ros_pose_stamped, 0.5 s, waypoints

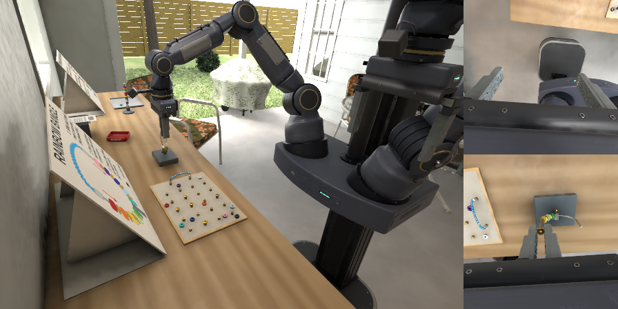R 523 -345 118, 0 0 -100, 0 -100 0, 10. L 341 243 305, 0 0 -100, 0 -100 0, 110. Base. Camera 765 431 466, -49 -74 -47, -85 53 5
right_pose: {position: {x: 0.5233, y: -0.3454, z: 0.1176}, orientation: {x: -1.000, y: 0.001, z: 0.001, w: 0.000}}
right_gripper: {position: 0.0101}
left_pose: {position: {x: 0.3408, y: 0.2431, z: 0.3055}, orientation: {x: -1.000, y: 0.000, z: 0.001, w: 0.000}}
left_gripper: {position: 0.1100}
base: {forward: 0.0000, left: 0.0000, turn_left: 0.000}

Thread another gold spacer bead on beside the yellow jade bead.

right_pose: {position: {x: 0.5217, y: -0.3444, z: 0.1076}, orientation: {x: -1.000, y: 0.001, z: 0.002, w: 0.001}}
right_gripper: {position: 0.0000}
left_pose: {position: {x: 0.3408, y: 0.2435, z: 0.3054}, orientation: {x: -1.000, y: 0.000, z: 0.000, w: 0.000}}
base: {forward: 0.0003, left: 0.0002, turn_left: 0.000}
